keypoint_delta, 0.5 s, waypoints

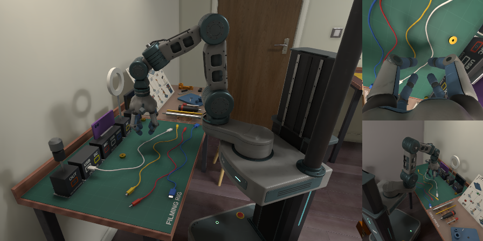R -152 458 820, -1 100 6, -79 -4 61, 41, tips 0 -30 158, 31 0 158, 0 30 157, -30 0 157. Base. Camera 1361, 0 46 89, 100 0 0

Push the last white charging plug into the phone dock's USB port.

R555509607477499462531504511t500500500i500500500m500500500r500500500
